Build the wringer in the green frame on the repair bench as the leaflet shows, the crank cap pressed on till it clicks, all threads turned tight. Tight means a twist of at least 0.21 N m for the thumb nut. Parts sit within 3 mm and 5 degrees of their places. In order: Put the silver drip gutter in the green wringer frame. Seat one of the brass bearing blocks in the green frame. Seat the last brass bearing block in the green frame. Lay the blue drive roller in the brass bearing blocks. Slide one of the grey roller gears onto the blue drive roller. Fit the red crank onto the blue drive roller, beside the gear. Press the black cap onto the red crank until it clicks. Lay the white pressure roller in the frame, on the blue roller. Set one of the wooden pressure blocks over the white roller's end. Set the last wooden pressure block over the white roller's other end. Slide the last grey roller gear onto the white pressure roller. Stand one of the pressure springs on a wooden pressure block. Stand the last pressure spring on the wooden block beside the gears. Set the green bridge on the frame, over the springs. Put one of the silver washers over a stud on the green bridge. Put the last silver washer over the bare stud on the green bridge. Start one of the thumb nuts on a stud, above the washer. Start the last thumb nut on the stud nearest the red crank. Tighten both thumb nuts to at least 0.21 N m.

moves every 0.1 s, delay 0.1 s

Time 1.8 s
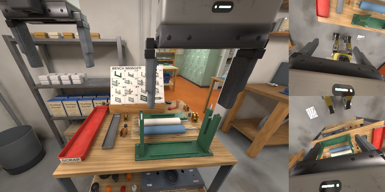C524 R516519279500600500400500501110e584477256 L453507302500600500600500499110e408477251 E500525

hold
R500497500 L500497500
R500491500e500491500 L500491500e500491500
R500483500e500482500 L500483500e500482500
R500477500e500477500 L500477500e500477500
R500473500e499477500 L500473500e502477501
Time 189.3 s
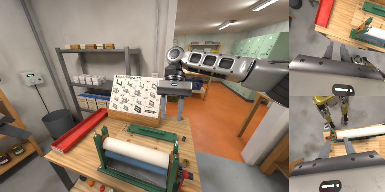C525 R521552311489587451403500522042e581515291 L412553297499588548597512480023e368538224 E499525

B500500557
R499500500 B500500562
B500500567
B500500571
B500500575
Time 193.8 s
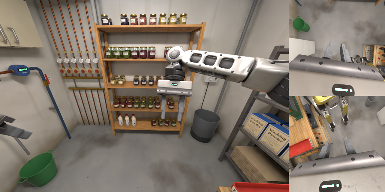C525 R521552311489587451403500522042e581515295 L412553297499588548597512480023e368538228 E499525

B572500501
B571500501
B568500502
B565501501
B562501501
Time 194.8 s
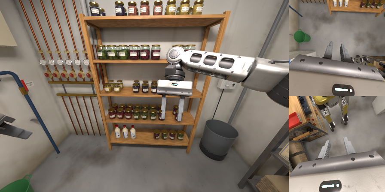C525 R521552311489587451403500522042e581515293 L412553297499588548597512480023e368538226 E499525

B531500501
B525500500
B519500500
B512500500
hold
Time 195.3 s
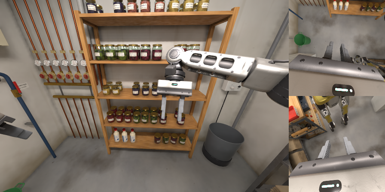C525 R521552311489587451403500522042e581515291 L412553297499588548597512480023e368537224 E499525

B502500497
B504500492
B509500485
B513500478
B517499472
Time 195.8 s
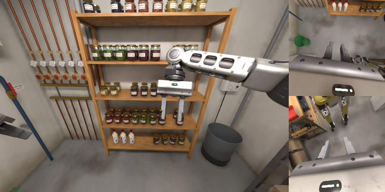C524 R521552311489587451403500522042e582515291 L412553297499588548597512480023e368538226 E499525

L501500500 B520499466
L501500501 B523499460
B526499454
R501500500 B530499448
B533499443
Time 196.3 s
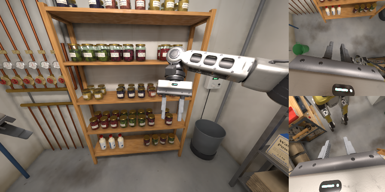C525 R521552311489587451403500523042e583515291 L412553297499588548597512480023e368537229 E499525

L501500501 B535498439
B537497434
B540497430
B542497426
B544497423
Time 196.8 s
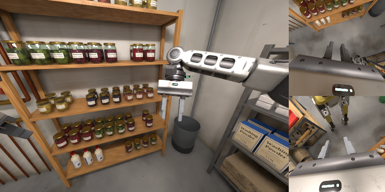C524 R522552311489587452403500523042e584515290 L412553297499588548597512480023e368537230 E499525

B545497420
B547497418
B548496417
B548496416
B548496415
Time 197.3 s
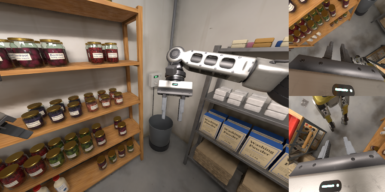C525 R522552311489587451403500523042e584515290 L412553297499588548597512480023e369537231 E499525

B549496414
L501500500 B549496414
R501501500500501500500 B548496415
R501500500 B547497417
B546497419
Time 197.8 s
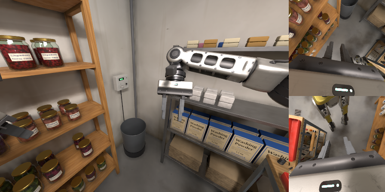C525 R522552310488587451403500523042e582515290 L413553297499588548597512480023e368537224 E499525

B545497421
B544497423
B542497427
B539497431
B537498435
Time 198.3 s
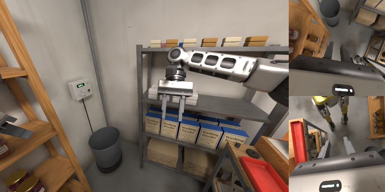C525 R522552311488587452403500523042e584515290 L413553297499588548597512480023e368537229 E499525

R500500499 B534498439
L499500499 B532498444
R500500500500499500500 B529499449
B526499455
R499500499 B522499461
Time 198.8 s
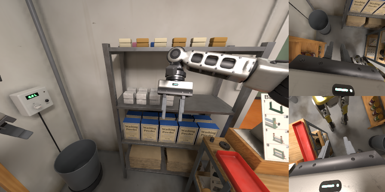C525 R522552311488587452403500523042e582515290 L412553297499588548597512480023e368537224 E499525

B519499467
L500499499 B515500473
B512500479
R499500500 B508500486
R499500500 L499500499 B504500493
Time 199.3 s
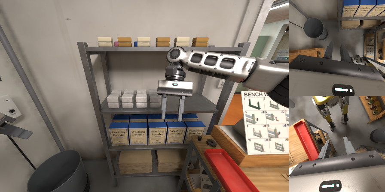C525 R522552311488587451403500523042e582515290 L412553297499588548597512480023e368537225 E499525

B505500498
B517500500
B532500500
B542500500
B541500500
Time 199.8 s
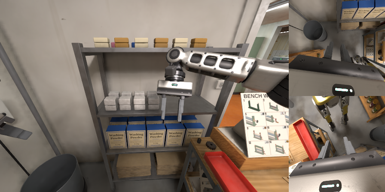C524 R521552311488587452403500523042e582515291 L412553297499587549597512480023e368538225 E499525

B529500500
B512500498
B501500490
B497500475
R501500500 L501500500 B498500458
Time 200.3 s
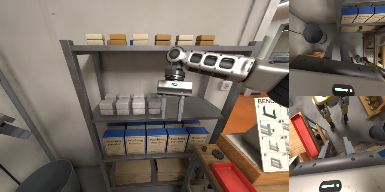C524 R521552311489587451403500523042e583515290 L412553297499588548597512480023e368538226 E499525

L502500502 B500500444
B501500435
R501500500 B501500432
L500500500 B500500434
B500500441
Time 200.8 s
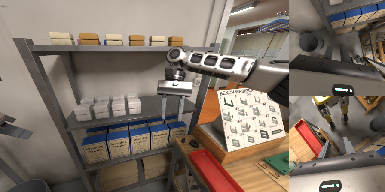C525 R522552311488587452403500523042e584515288 L412553297499588548597512480023e368537227 E499525

B500500452
B500500466
B500500483
R499499500 L499500499 B506500496
R498499500 B520500501
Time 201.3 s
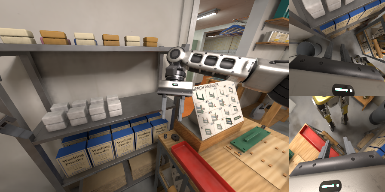C525 R522552311488587452403499523042e581515291 L412553297499588548597512480023e368537225 E499525

L499501501 B534500501
B539500500
B533500500
B517500500
hold
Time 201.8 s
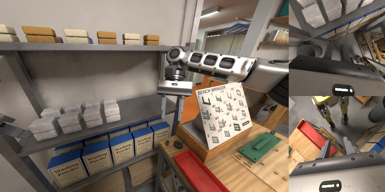C525 R521552311488586451403500523042e581515290 L412553297499588548597512480023e368537223 E499525

hold
hold
hold
hold
hold
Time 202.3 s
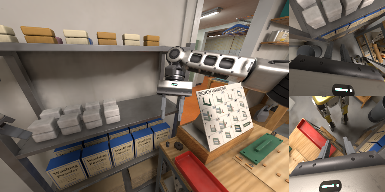C525 R521552311488587451403500523042e581515290 L412553297499588548597512480023e368538224 E499525

hold
E487500
E460500
E426500
E395500
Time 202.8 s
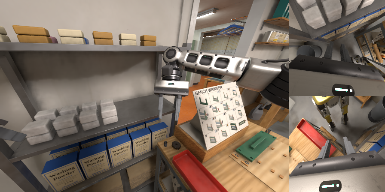C525 R513552312493587451401500514042e575515298 L406553289495588548599512488023e368538212 E494525

E376500
E374500
E388500
E417500
hold
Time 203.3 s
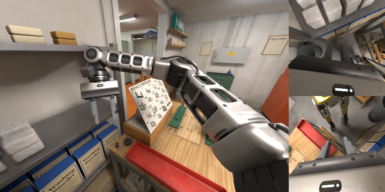C525 R458552304523587456411500454042e517515328 L384553223468588536587512548023e398538139 E458525

hold
hold
hold
hold
hold
hold
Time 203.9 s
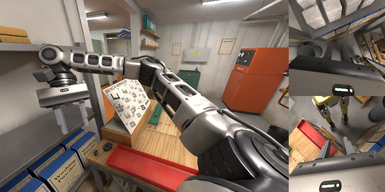C525 R449552299528587458417500444042e505515329 L384553210464588532581512557023e408538128 E452525

R498513507501492503500
R495527515503483506500
R493539522505473509500
R491544527506466511525
R491545527507461510500e491513499
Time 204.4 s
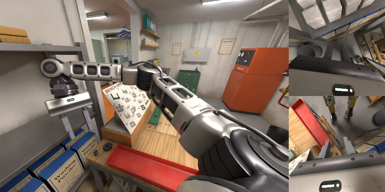C525 R446567308529592475443495418043e502522330 L384553210464588532581512557023e408538128 E452525

R492542526507459508500
R492540525507458505500
R492538525507458502500
R492537524507459500500e492511497
R493537524507459498500e493509497
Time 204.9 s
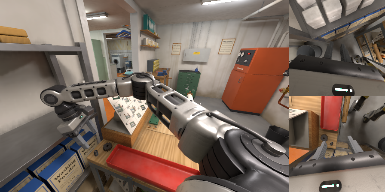C525 R442588322529595509516504401067e497529329 L384553210464588532581512557023e408538128 E452525

R493537524508459495500e492510496
R493538525508459492500e490514495
R493539527508460490500e488516494
R494540527508463488500e488516493
R498536525507469489500e491513495
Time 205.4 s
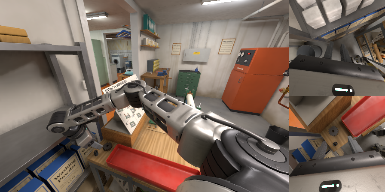C525 R438609336524588542579507439067e491536326 L384553210464588532581512557023e408537128 E452525

R501531521506476490500e495513496
R502522515504485493500
R502513509502492496500
R502505505
R501501502500499500500
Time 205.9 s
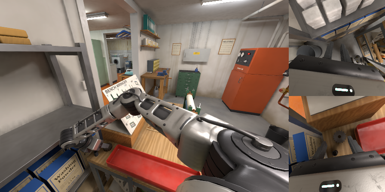C525 R439620343522582553593500462067e490541325 L384554210464588532581512557023e408538128 E452525

hold
hold
hold
R502505498500504500500
R504510498500508500500
R505514501500509500500
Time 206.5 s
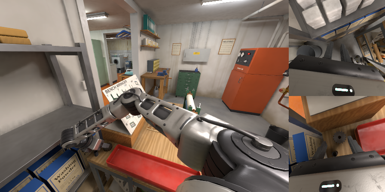C525 R440621342524582552591500459067e489543324 L384553210464588532581512557023e408538128 E452525

R506515505501507500500
R506516508500504500500
R506516510
R505514509
R503509506
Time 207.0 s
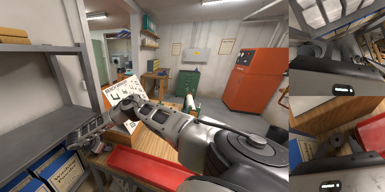C525 R443630346528582550587500451067e490549324 L384553210464588532581512557023e408538128 E452525

R501504503
hold
hold
R500500500501500500460
R500500500501500500460
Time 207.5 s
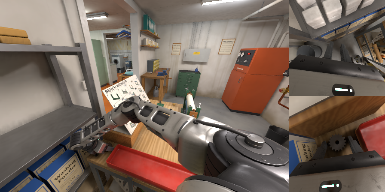C525 R443631347528582550587500451067e490549324 L384554210464588532581512557023e408538128 E452525

R500500499500500500460
R500500499499500500490
R500500499500500500490
R500500500500500500490
hold
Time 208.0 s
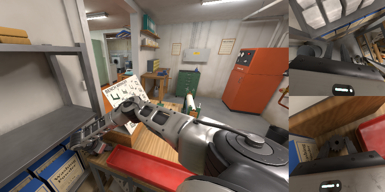C525 R443631347528582551587500451048e490549324 L384554210464588532581512557023e408538128 E452525

hold
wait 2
R499489498
R498475496
R497459493e504472506
R499449489
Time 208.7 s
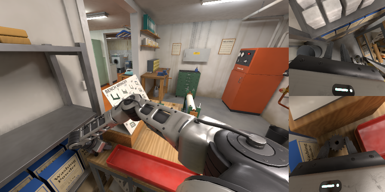C525 R443624346528582550587500451048e491543325 L384553210464588532581512557023e408538128 E452525

R505442489
R511440491
R515440493e519465508
R516441493e519464505
R516440493
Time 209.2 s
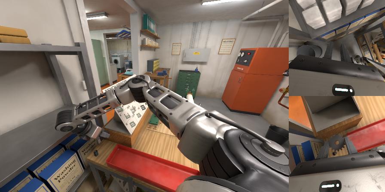C525 R446596341527582550587501451048e498528329 L384553210464588532581512557023e408538128 E452525

R517440493e521463500
R518441494e520456494
R518442494e520455490
R515449494e518463489
R512458495e515469488
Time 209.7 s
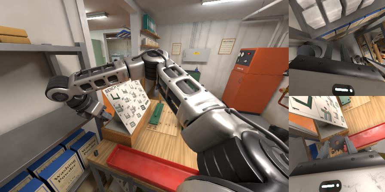C525 R456562337527582550587501451048e511503327 L384553210464588532581512557023e408538128 E452525

R509471498e511479491
R505482498e506488495
R502492499
hold
hold
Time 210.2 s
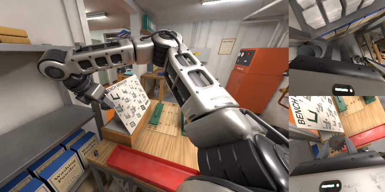C525 R460552336528582550587500451048e514497324 L384553210464588532581512557023e408538128 E452525

hold
B500500505
B500500519
L500500499 B500500537
R499499499 B500500550
B500500554
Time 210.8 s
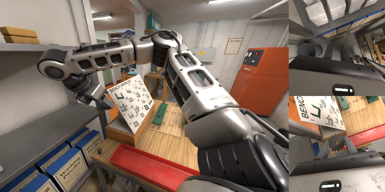C525 R459552336528582550587500451048e512497324 L384553210464588532581512557023e410538126 E452525

L500500499 B500500548
B500500533
B498500514
R501500501 L500500502 B489500502
B474500498
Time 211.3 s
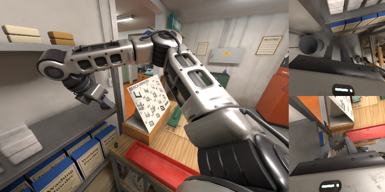C525 R459552336528582550587500451048e515497323 L385553210464588532581512557023e409538127 E452525

B462500499
B461500501
B471500501
B487500501
B497500503
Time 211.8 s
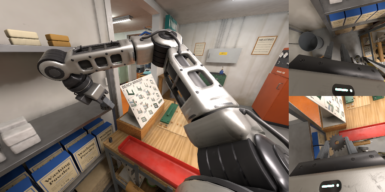C524 R459551336528582551587501451048e513497325 L384553210464587533581512557023e408538128 E452525

B497500509
B492500516
L502499498 B487500523
B483500529
L500500499 B479499534
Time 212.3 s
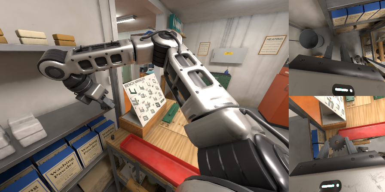C525 R459552336528582550587500451048e513497324 L384553210464588532581512557023e410538126 E452525

R500499499 B475499540
B472499546
B469499551
R499499499 B467498556
B464498561
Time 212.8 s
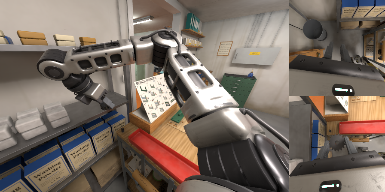C525 R459552336528582550587500451048e513497323 L384553210464588532581512557023e412538124 E452525

B461498565
B459497569
B457497573
B455497576
R500500500 L501500499 B453497579
